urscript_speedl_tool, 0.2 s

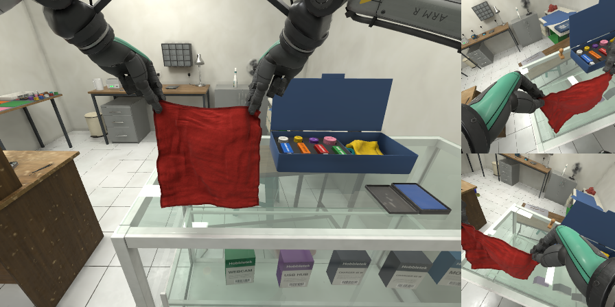R 45 114 428, -35 94 0, 0 0 100, 0, tips 14 40 125, 24 46 124, 5 46 125, -10 43 56, -22 42 51. L -148 110 423, 34 94 -1, -1 0 -100, 0, tips 15 -40 125, 24 -50 125, 6 -48 125, -10 -43 56, -22 -41 51. Base. Head 0 23. Camera 365, 0 46 89, 100 0 0

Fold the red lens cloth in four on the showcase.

speedl(in_tool([0.017, 0.114, -0.048, 0.00, 0.00, 0.00]), a=5) # right
rq_move(255) # right
set_thumb([0.000, 0.000, 0.000]) # right
set_index([0.000, 0.000, 0.000]) # right
set_middle([0.000, 0.000, 0.000]) # right
set_ring([0.000, 0.000, 0.000]) # right
set_little([0.000, 0.000, 0.000]) # right
speedl(in_tool([0.018, -0.114, -0.050, 0.00, 0.00, 0.00]), a=5) # left
rq_move(255) # left
set_thumb([0.000, 0.000, 0.000]) # left
set_index([0.000, 0.000, 0.000]) # left
set_middle([0.000, 0.000, 0.000]) # left
set_ring([0.000, 0.000, 0.000]) # left
set_little([0.000, 0.000, 0.000]) # left
set_base([0.000, 0.000, 0.00])
set_head([0.00, 0.00])
